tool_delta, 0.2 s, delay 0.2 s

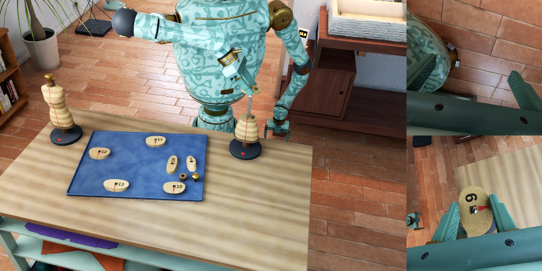R 167 728 1111, 62 76 -18, -29 0 -96, 45. L 411 1400 1615, 0 100 0, 98 0 -21, 110. Base. Camera 1862, 0 65 76, 100 0 0

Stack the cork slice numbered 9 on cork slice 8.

R487499518500500500495 L500500500 B500500500
